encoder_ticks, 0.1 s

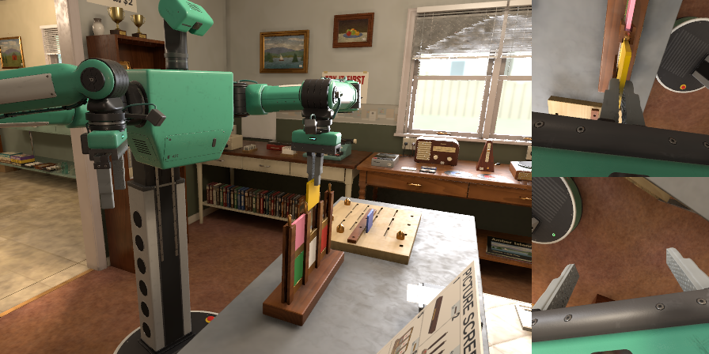R joints 104 81 -93 123 -83 98 -12, 437 -411 320, 0 0 -100, 82 -58 0, 110. L joints 94 20 -89 91 93 -92 -3, 594 22 292, 0 0 -100, -96 -28 0, 5. Torso joints 720. Base. Camera 1106 -704 527, -66 71 -25, 73 68 1
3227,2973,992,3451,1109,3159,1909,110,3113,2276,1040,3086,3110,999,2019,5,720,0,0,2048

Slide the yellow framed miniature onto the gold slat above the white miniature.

3227,2973,992,3451,1109,3159,1909,110,3099,2278,1033,3090,3096,1011,2020,0,720,0,0,2048
